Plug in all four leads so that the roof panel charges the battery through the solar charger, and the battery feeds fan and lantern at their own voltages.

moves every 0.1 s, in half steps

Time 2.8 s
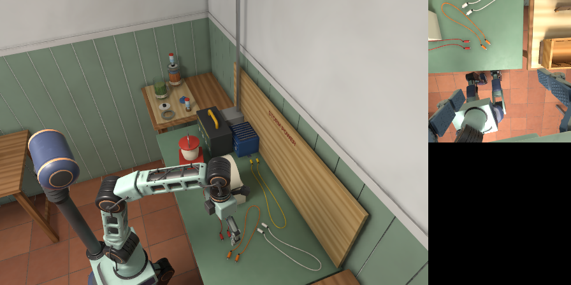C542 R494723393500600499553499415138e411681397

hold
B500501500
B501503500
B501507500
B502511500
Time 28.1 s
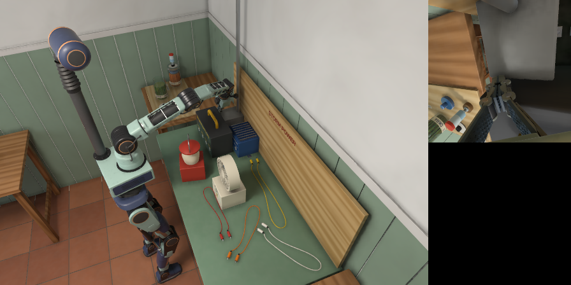C542 R492795650481591536543541419000e458705555

R431518504
hold
hold
hold
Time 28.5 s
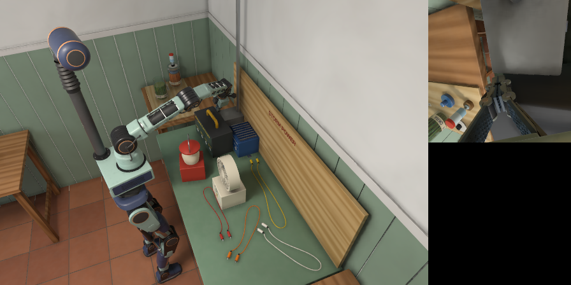C542 R489795651480591536543541420000e457704555

R436518494493486509500
R424516493493482509500
R409516490493478511500e502504502
R399514485493474513500
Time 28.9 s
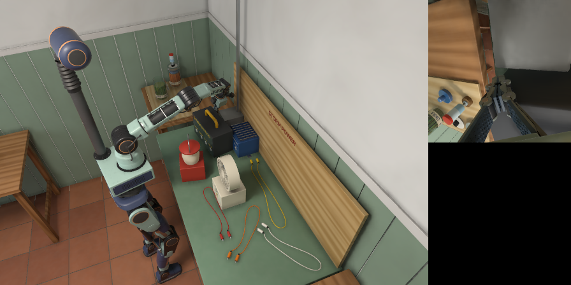C542 R485796652479591535548541422000e457703555

R496494498500500498510
R517492494500508498505
hold
hold
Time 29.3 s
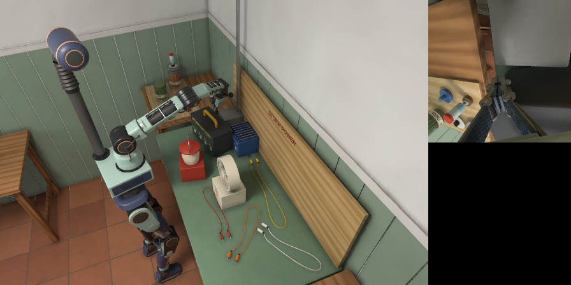C542 R485795651480591536546541421000e457702554

R500500502
R500496502500498500500
R504482498
R511462495498498500500
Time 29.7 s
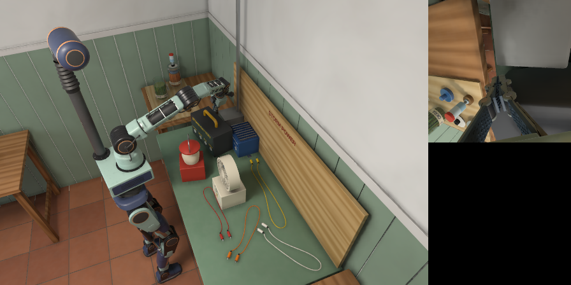C542 R486793651480591535547541422000e457702555

R522444480492498499500
R532438463488498497500
R542446442484498497500
R547460428480498496500
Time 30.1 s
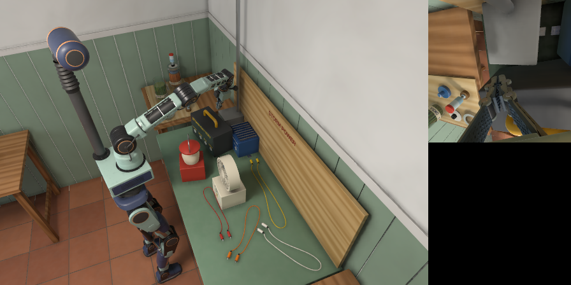C542 R493781643481594528549533419000e456697554

R549474422478498494500
R550484418478498494500
R548492416478498494500
R548498414478498494500
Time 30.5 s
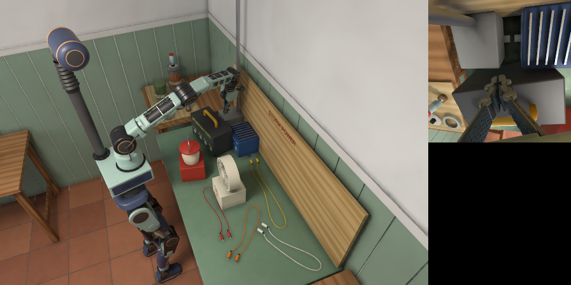C542 R505777623486598511551516416000e456695552

R546510414481498492500
R546520418481498492500
R539538427483500492500
R529556444486500495500e511518487
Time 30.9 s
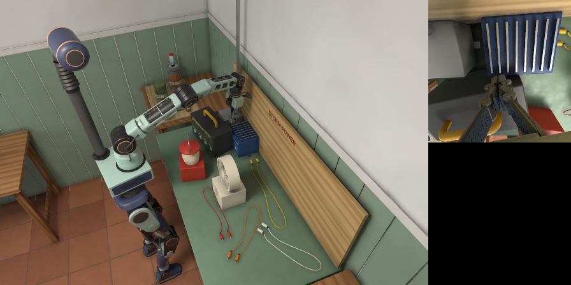C542 R514783607491600498552503415000e457695549

R517556463492500497500e513520491
R506548482496500498500e510516497
R493530489
R479514488
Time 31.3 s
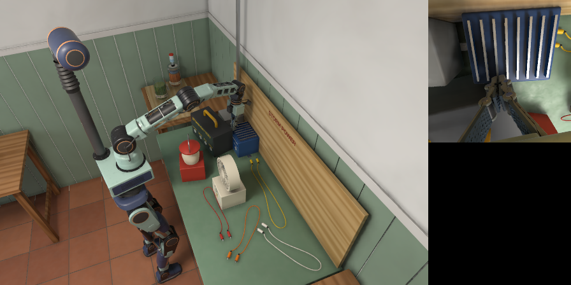C542 R514792602493600495552500415000e459698547

R475504486
R475504486
R468506477498504504500
R461508466495508506500
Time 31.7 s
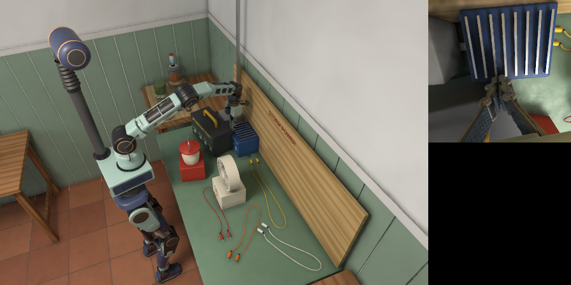C542 R513792601496600498550500414000e458691543

R456508460495510508500
R452508459495510510500
R450508459493512511500
R449508461493512513500
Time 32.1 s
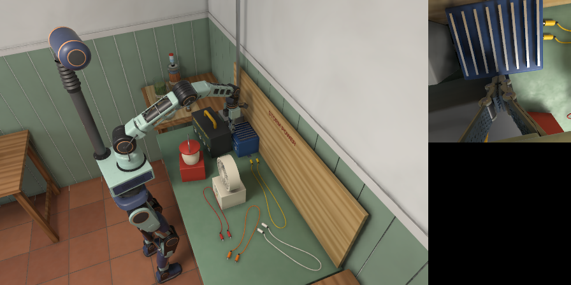C542 R511792596498600499544500410000e456686540

R449506463493512513500
R447506465495512514500
R449504467495512514500
R447504469493512513500
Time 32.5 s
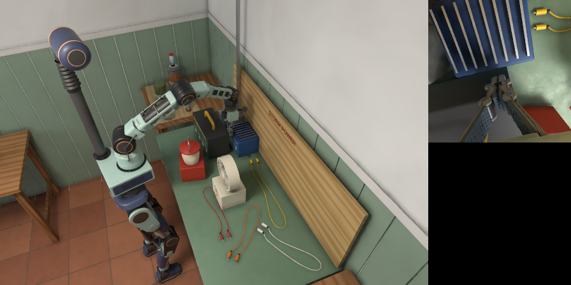C542 R508793591497600500535501406000e455682536

R448504471493510511500
R446504473495510512500
R446502473495512512500
R446502475495512512500
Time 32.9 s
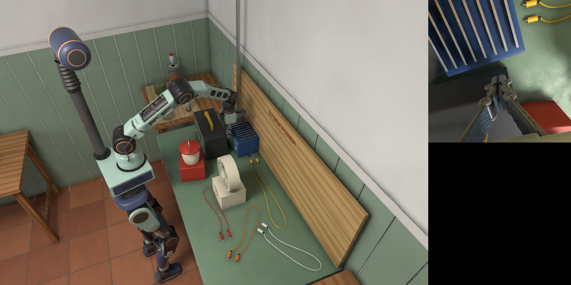C542 R506793587497600499527500404000e453678534

R450502481
hold
hold
R464500499497500512500
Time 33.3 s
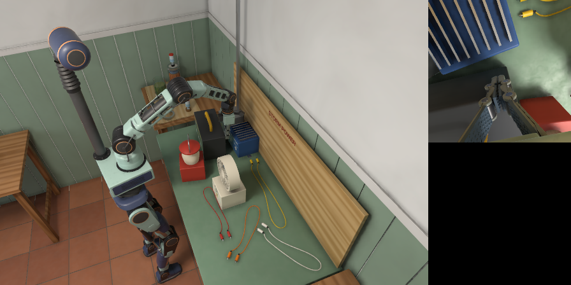C542 R504793585496600499524500403000e452677533

hold
R460500494497502510500
R453498486497508510500
R446498481497512510500
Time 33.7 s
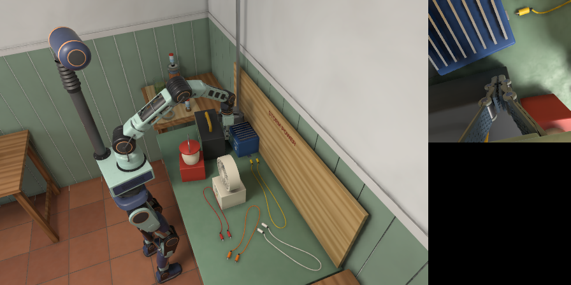C542 R503793584496600499521500402000e452676533

R442498479497512512500
R442498479497512512500
R442498481497514512500e495490486
R439498482497514512500
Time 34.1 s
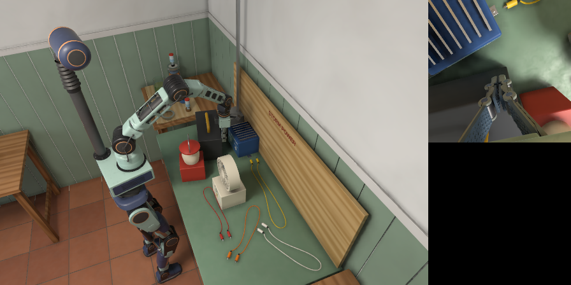C542 R499793579497600500510500400000e449672530

R437498484499514514500
R437498486499514514500
R439496488497514512500
R439496490497514512500
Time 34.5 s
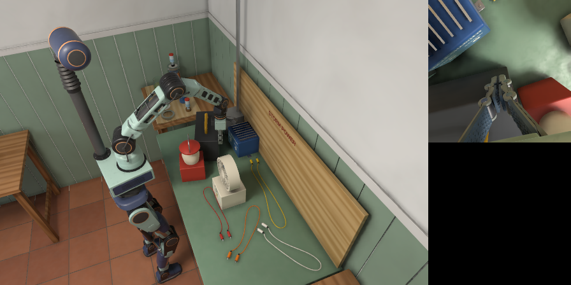C542 R493793575497600500499500400001e446668528

R438496492499516512500
R438496492499516514500
R438496494499514512500
R446496499499510512500
